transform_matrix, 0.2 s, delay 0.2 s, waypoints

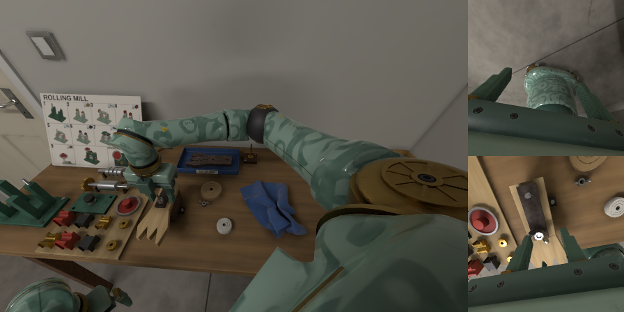R 484 -132 945, 0 0 -100, -77 -64 0, 48. L 391 129 779, 0 0 -100, 0 -100 0, 110. Base. Head -46 42. Camera 127 -60 1374, 52 -53 -67, -72 -70 0
right matrix: 0.640 -0.768 0.002 0.484 -0.768 -0.640 0.000 -0.132 0.002 -0.001 -1.000 0.945; gripper: 0.048
left matrix: 1.000 0.000 -0.001 0.391 0.000 -1.000 0.000 0.129 -0.001 0.000 -1.000 0.779; gripper: 0.110
base: 0.000 0.000 0.000
head: -0.801 0.731

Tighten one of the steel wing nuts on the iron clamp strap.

right matrix: 0.637 -0.771 -0.002 0.472 -0.771 -0.637 -0.008 -0.165 0.005 0.007 -1.000 0.945
left matrix: 1.000 0.000 -0.001 0.391 0.000 -1.000 0.000 0.128 -0.001 0.000 -1.000 0.780
base: 0.000 0.000 0.001
head: -0.792 0.734
